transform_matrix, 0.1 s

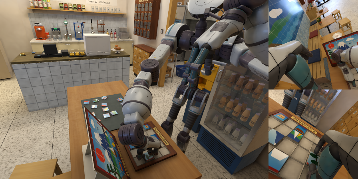R 692 182 19, 0 0 -100, -95 30 0, 23, tips 25 28 134, 25 87 135, 9 56 78. L 647 304 506, 0 0 -100, -100 0 0, 119, tips 22 14 152, 30 -130 154, 6 -130 154. Base. Camera 1091 474 666, -60 -65 -47, -75 66 5
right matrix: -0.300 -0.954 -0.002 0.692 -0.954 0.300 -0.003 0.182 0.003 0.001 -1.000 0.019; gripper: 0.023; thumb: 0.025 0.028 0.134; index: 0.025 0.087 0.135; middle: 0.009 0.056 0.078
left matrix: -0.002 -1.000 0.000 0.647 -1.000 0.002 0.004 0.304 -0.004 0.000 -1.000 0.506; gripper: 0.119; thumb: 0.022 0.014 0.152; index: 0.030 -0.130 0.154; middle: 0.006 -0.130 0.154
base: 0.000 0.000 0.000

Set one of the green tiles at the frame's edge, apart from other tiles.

right matrix: -0.300 -0.954 -0.001 0.692 -0.954 0.300 -0.004 0.182 0.004 0.000 -1.000 0.016; gripper: 0.022; thumb: 0.025 0.027 0.134; index: 0.025 0.088 0.135
left matrix: -0.002 -1.000 -0.001 0.648 -1.000 0.002 0.004 0.304 -0.004 0.001 -1.000 0.505
